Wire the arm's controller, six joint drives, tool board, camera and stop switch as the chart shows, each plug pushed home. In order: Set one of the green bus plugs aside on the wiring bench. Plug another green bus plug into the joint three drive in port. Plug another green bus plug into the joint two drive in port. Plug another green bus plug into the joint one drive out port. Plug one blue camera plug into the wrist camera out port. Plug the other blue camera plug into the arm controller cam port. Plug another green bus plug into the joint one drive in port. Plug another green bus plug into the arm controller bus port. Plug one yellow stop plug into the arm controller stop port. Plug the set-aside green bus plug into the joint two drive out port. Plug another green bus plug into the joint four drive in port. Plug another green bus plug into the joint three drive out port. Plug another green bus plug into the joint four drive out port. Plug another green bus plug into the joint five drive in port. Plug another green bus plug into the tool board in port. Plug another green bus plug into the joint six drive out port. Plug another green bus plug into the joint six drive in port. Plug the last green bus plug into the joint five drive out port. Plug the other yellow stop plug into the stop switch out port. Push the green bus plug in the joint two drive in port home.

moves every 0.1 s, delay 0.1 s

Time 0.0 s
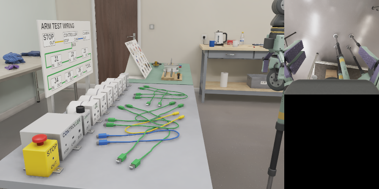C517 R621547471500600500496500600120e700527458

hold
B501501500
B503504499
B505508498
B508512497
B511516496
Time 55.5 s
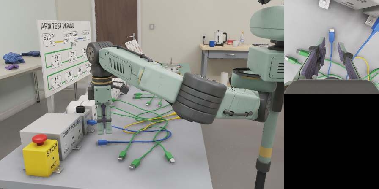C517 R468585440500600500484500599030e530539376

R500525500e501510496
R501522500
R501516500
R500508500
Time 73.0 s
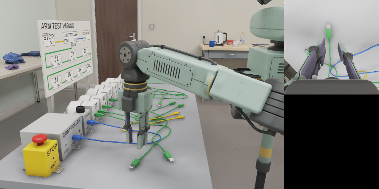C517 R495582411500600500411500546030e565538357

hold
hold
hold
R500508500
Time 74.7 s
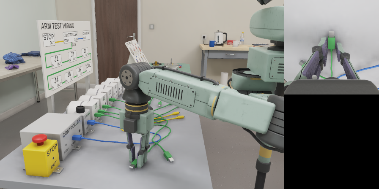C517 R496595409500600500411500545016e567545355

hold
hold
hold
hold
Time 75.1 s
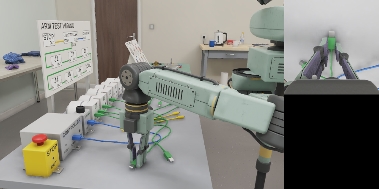C517 R496595409500600500411500545015e567545355

hold
R499492501
R497484503500502500500
R489477512500510500500
R481475520500520500500
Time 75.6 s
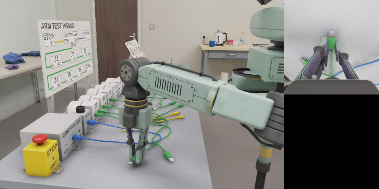C517 R495591410500600500412500547015e567544355

R474480528500529500500
R471488531500534500500e458497518
R470494532500536500500e459497520
R471497531500536501500e466488522
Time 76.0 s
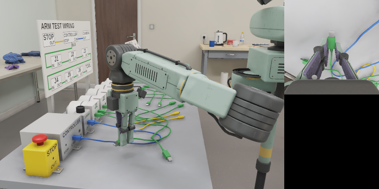C517 R484584421501600500439500579015e552542361

R471499531500537501500e467491523
R470501531500536501500e466499523
R469504531500534501500e464507525
R468506530500531501500e466508526
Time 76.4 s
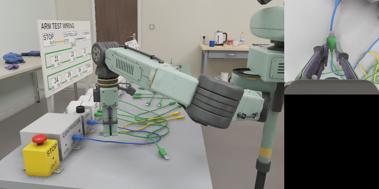C517 R470584436501600500492500600015e533540373

R470508522500522501500e472508523
R472508513500512501500e480505518
R477507506501506501500
R484504503
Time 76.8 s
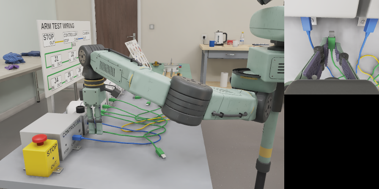C517 R459587443501600500515500599015e523542382

R492501501
hold
hold
R497500500
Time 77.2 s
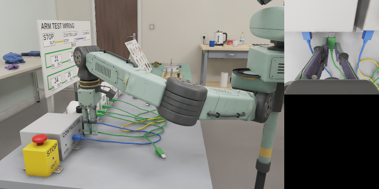C517 R457587443500600500515500599015e522543383

R494499500
R493500501
R494500501500500501500
R494500501
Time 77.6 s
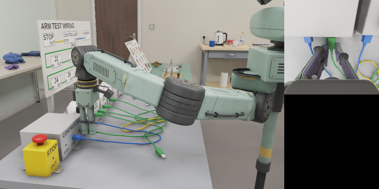C517 R454587443499600500515500599015e521543384

R494500501
R492500501
R489500501
R489500502
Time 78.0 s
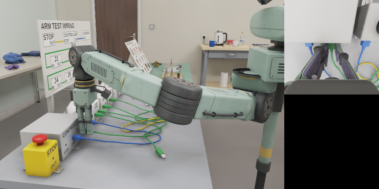C517 R452587444500600500515500599015e520543385

R488500502
hold
hold
R495501500
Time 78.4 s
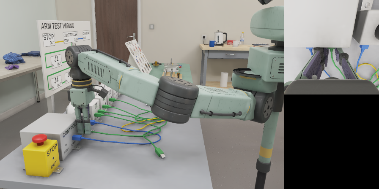C517 R451587444501600500515500599015e518544387

R498501500
R500501500
R501500500
hold
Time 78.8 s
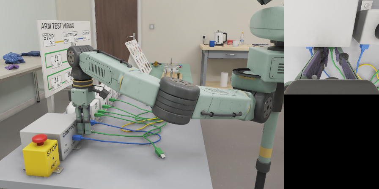C517 R451587444499600500515500599015e519544386

hold
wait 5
R501500500500500500515
hold
hold
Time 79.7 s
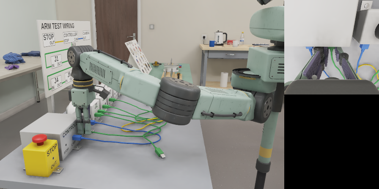C517 R451587444499600500515500599017e519544386

hold
hold
hold
R502495499
R506486499e504489499
